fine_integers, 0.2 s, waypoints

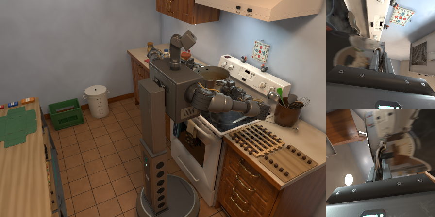R 561 118 1162, 10 100 0, 0 0 -100, 11. L 607 471 1162, 63 -77 -2, 2 -1 100, 12. Base. Camera -607 -1103 2000, 39 74 -55, 88 -47 -1
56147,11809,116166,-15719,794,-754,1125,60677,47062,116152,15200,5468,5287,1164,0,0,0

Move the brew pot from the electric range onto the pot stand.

56010,11904,120206,-15700,768,-781,0,60660,46900,120229,14998,5347,5402,19,20,0,17
